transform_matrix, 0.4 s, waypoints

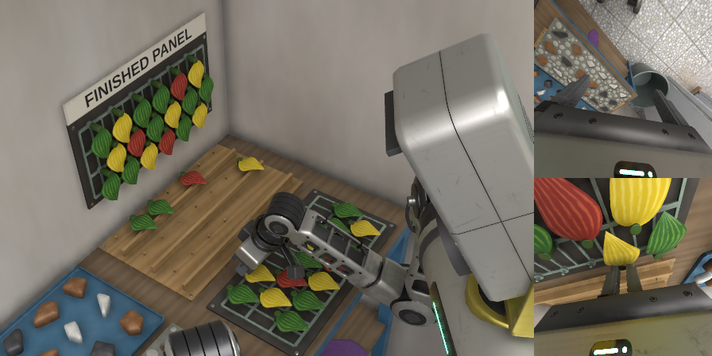R 351 -395 30, 34 -23 -91, 62 79 3, 12. L 385 123 299, 0 0 -100, 0 100 0, 110. Base. Camera 337 470 1042, -3 -74 -67, -100 4 -1
right matrix: -0.707 0.618 0.344 0.351 0.572 0.786 -0.234 -0.395 -0.415 0.031 -0.909 0.030; gripper: 0.012
left matrix: -1.000 -0.002 0.000 0.385 -0.002 1.000 -0.001 0.123 0.000 -0.001 -1.000 0.299; gripper: 0.110
base: 0.000 0.000 0.000

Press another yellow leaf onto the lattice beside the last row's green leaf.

right matrix: -0.709 0.616 0.344 0.351 0.571 0.787 -0.234 -0.395 -0.415 0.031 -0.909 0.019; gripper: 0.004
